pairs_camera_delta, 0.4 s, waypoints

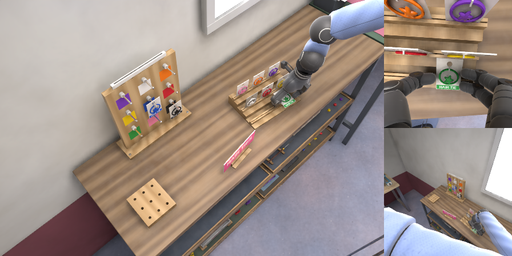R 368 -119 1305, -7 40 92, 82 -49 28, 48, tips 0 -36 158, 15 35 160, -15 35 160. Base. Camera 1069, -5 -55 -83

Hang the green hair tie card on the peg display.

position x=+0 y=+0 z=+1 grip=-2 thumb thumb_x=+0 thumb_y=+2 thumb_z=+0 index index_x=+0 index_y=-2 index_z=+0 middle middle_x=+0 middle_y=-3 middle_z=+0 | base forward=+0 left=+0 turn_left=+0.0
